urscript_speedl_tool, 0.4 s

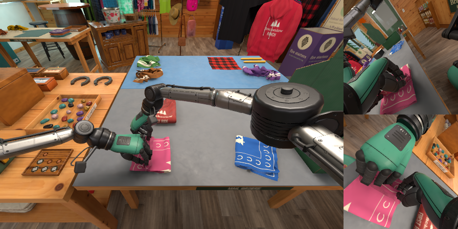R -102 473 377, 24 97 0, -97 24 -5, 0, tips 17 44 122, 21 57 125, 4 55 124, -12 52 122, -28 54 109. L -98 472 270, 33 95 1, -94 33 -4, 0, tips 14 -38 124, 20 -52 125, 4 -52 126, -13 -47 122, -27 -49 109. Base. Head 0 35. Camera 514, 0 67 74, 100 0 0

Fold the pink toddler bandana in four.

speedl(in_tool([0.000, 0.024, 0.018, 0.04, 0.01, 0.01]), a=5) # right
rq_move(255) # right
set_thumb([0.000, 0.000, 0.000]) # right
set_index([0.000, 0.000, 0.000]) # right
set_middle([0.000, 0.000, 0.000]) # right
set_ring([0.000, 0.000, 0.000]) # right
set_little([0.000, 0.000, 0.000]) # right
speedl(in_tool([0.000, 0.028, 0.015, 0.03, 0.00, 0.00]), a=5) # left
rq_move(255) # left
set_thumb([0.000, 0.000, 0.000]) # left
set_index([0.000, 0.000, 0.000]) # left
set_middle([0.000, 0.000, 0.000]) # left
set_ring([0.000, 0.000, 0.000]) # left
set_little([0.000, 0.000, 0.000]) # left
set_base([0.000, 0.000, 0.000])
set_head([0.00, 0.00])
